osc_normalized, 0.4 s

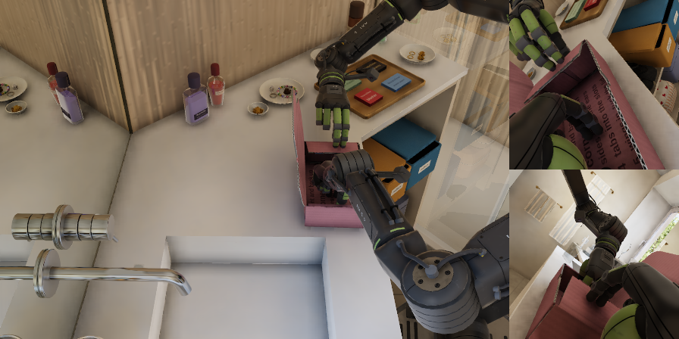R 440 -137 919, -7 64 -76, -10 76 65, 46, tips 15 16 125, 23 76 125, 7 79 125, -10 40 66, -22 39 60. L 432 5 868, 7 0 -100, -20 98 -1, 39, tips 15 -19 124, 23 -72 126, 6 -74 125, -10 -40 66, -21 -39 59. Base. Camera 456 831 1715, 13 -72 -68, -98 -18 0

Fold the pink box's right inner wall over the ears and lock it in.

[-0.005, 0.052, -0.102, -0.430, -0.052, -0.008, 0.22, 0.006, 0.054, -0.006, 0.000, -0.025, -0.002, -0.004, -0.024, -0.001, 0.000, 0.000, -0.007, 0.000, 0.000, 0.000, 0.000, 0.002, 0.000, 0.000, 0.000, 0.000, 0.07, 0.010, 0.002, -0.006, -0.001, -0.006, -0.003, 0.000, 0.000, 0.000, 0.000, 0.000, 0.000, 0.000, 0.000, 0.000, 0.000, 0.000, 0.000]
